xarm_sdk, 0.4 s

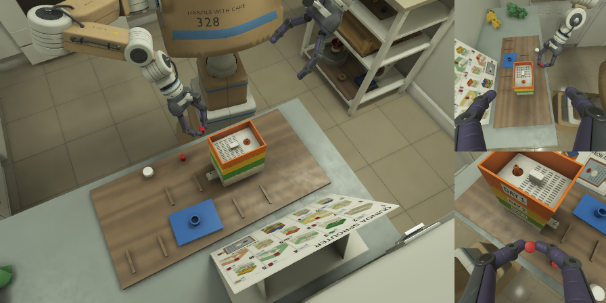R 399 -169 138, 39 36 -84, 67 -74 0, 12, tips 0 -15 145, 0 13 145. L 427 61 403, 11 -65 -75, -99 -16 0, 112, tips 0 65 146, 0 -64 147. Base. Camera 960 -238 988, -47 13 -87, 27 96 -1
right.set_servo_cartesian([398.7, -168.5, 137.7, -179.7, -32.5, 42.2])
right.set_gripper_position(78)
right.move_thumb(0.0, -14.7, 144.8)
right.move_index(0.0, 13.5, 145.1)
left.set_servo_cartesian([426.8, 60.8, 403.1, -179.8, -41.3, -80.9])
left.set_gripper_position(756)
left.move_thumb(0.0, 65.0, 146.3)
left.move_index(0.0, -63.8, 146.7)
base.move(0.0, 0.0, 0.0)

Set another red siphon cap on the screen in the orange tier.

right.set_servo_cartesian([427.5, -129.0, 210.1, -179.9, -32.2, 49.9])
right.set_gripper_position(0)
right.move_thumb(0.0, -2.4, 139.7)
right.move_index(0.0, -4.7, 137.5)
left.set_servo_cartesian([426.7, 60.1, 403.1, -179.7, -41.3, -80.9])
left.set_gripper_position(757)
left.move_index(0.0, -63.9, 146.6)
base.move(0.1, 0.2, 0.0)
